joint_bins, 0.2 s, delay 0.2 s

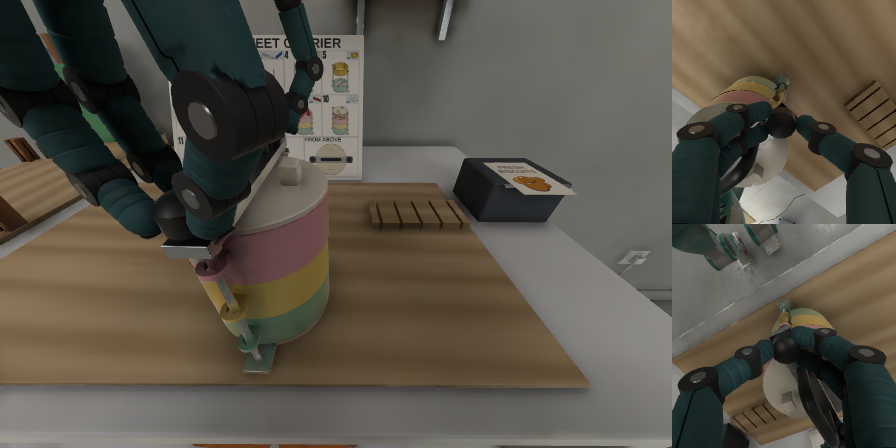R joints 108 26 -77 112 99 -83 45, 281 68 181, 0 0 -100, 45 89 1, 14, tips 0 -16 144, 12 14 146, -12 16 146. L joints 94 44 -70 101 -85 92 28, 428 61 182, 0 0 -100, 66 -75 0, 21, tips 0 19 145, 12 -18 147, -12 -21 146. Torso joints 484. Base. Head 0 37. Camera 195 0 233, 80 0 -60, 0 -100 0

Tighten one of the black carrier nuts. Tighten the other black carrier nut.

128 128 128 128 128 128 128 0 128 128 128 128 128 128 128 128 128 127 127 130 129 127 129 78 1 128 126 127 128 130 127 128 130 127 128 128 128 128 128 128
